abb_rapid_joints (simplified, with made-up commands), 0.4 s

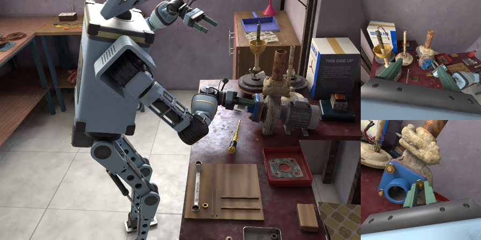R joints 56 20 -71 94 -38 -88 -139, 580 -148 909, 91 -38 -16, -14 -65 74, 18. L joints 65 55 -28 130 -110 57 14, 491 167 1180, 64 -67 -39, -72 -69 0, 90. Torso joints 472. Base. Camera -49 -1456 1773, 18 82 -55, 97 -25 -6
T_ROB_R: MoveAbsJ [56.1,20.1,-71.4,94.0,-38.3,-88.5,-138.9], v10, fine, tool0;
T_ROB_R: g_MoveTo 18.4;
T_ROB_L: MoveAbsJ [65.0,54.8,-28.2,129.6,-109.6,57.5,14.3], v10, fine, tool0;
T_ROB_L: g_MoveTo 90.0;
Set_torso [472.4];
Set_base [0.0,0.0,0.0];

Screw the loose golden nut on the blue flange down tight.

T_ROB_R: MoveAbsJ [51.2,18.3,-65.0,93.8,-43.0,-84.9,-115.5], v80, fine, tool0;
T_ROB_R: g_MoveTo 13.5;
Set_base [-0.1,0.0,0.0];
